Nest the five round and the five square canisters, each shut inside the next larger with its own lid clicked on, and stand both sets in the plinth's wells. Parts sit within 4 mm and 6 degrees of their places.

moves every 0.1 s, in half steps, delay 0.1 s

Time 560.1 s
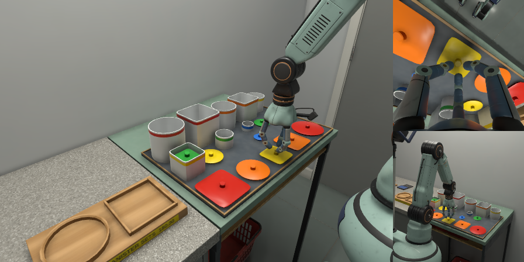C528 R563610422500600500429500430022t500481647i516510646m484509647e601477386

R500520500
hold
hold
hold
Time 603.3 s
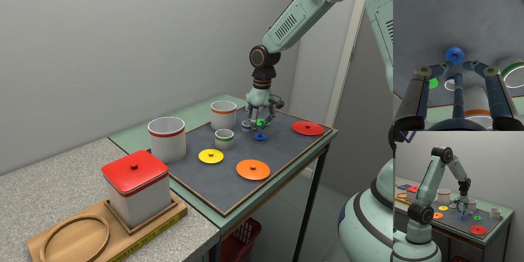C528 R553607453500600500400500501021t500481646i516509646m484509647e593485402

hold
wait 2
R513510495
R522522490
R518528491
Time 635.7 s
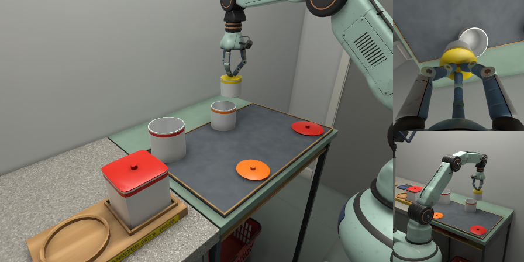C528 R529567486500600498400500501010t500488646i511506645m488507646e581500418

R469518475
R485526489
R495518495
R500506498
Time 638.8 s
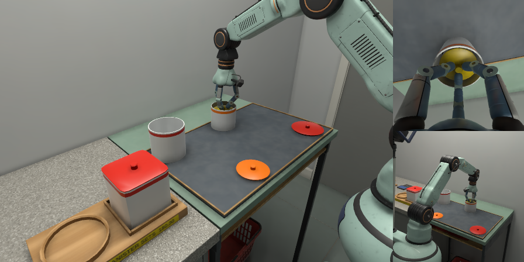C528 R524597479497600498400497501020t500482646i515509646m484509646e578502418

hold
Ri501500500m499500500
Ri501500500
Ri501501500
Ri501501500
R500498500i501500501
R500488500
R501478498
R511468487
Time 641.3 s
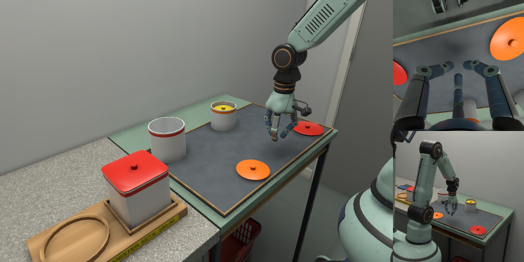C528 R563602427500600500400500501022t500481646i517509647m484509646e605476384

hold
R500500500
B500503500
B500510500
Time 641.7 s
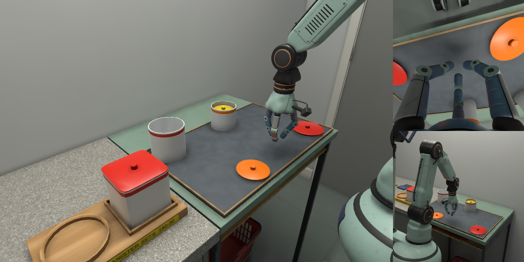C528 R563602427500600499400500501022t500481646i517509647m484509646e605476384

B500518500
B501524500
B501528500
B501531499
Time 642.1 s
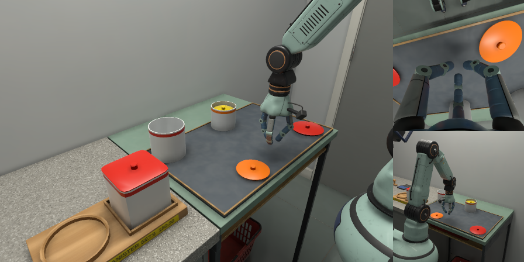C528 R556602420500600499400500501022t500481646i517509647m484509646e597476378

B501533499
B502533500
B502532500
B501528500
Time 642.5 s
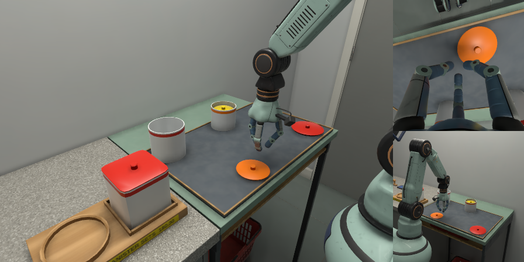C528 R546602412500600500400500501022t500481646i517509647m484509646e589476371

B500523500
B500516500
B501510500
hold
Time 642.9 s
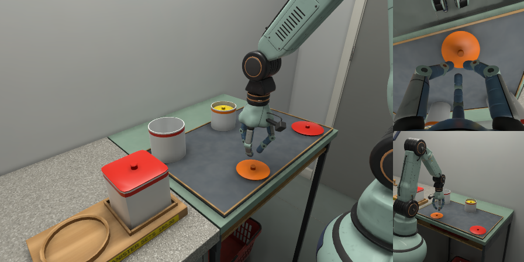C528 R539602406500600500400500501022t500481646i517509647m484509646e581476364

hold
hold
hold
hold
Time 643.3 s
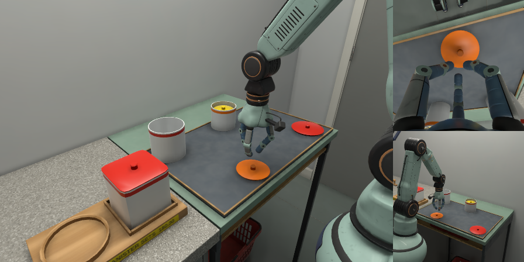C528 R539602406500600499400500501022t500481646i517509647m484509646e580476363

hold
hold
R499518496
R497534495
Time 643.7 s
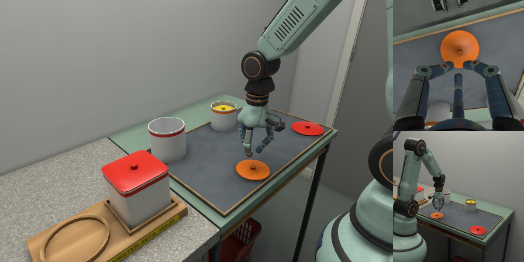C528 R539603406500600500400500501022t500481646i517509647m484509646e580476363

R495526497
R498510499
hold
hold
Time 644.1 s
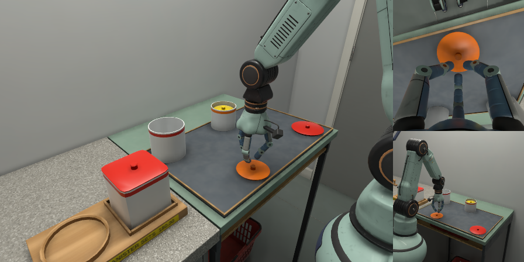C528 R538607406500600499400500501022t500481646i517509647m484509646e577477366

hold
hold
R500502500
hold
R500500500
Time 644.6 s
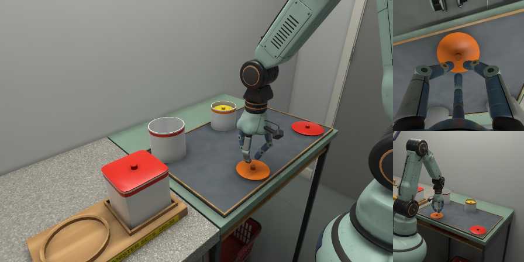C528 R538607405500600499400500501022t500481646i517509647m484509646e577477366

hold
R501502498
R507512488502498500500
R511522479
R510526483
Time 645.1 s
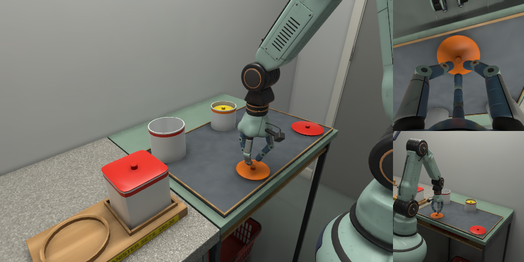C528 R540610403500600500400500500022t500481646i517509647m484509646e577477366

R505526495
R500518500
hold
R500500500
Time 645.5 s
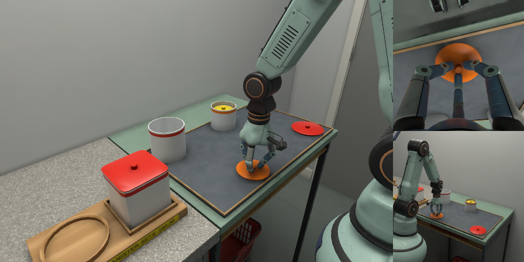C528 R540614402500600500400500500022t500481646i517509647m484509646e575478368

hold
Rt500504500i495498500m504498500
hold
Rt500504500i495497499m504498500
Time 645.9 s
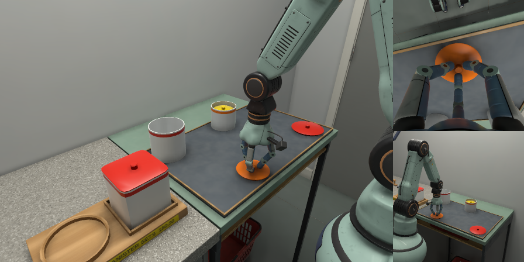C528 R540614402500600500400500500018t500483646i515508647m485508647e575478368

Rt500504501i495497500m504498500
Rt500504501i499500500m501500500
Rt500502499i496498498m504498498
Rt500505496i491495494m509495495
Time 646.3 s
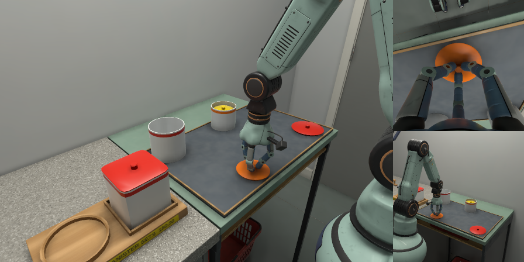C528 R540613402500600500400500500013t500486648i512507647m487507647e575478368

Rt500509494i486491491m514492491
R500498500
R499480504i487493493m513493493
R497460511
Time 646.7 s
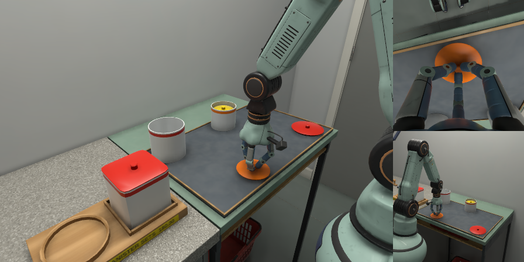C528 R540613402500600500400500500010t500487646i511506646m488506646e575478368

R492446533
R486440557
R480446575
R477456588
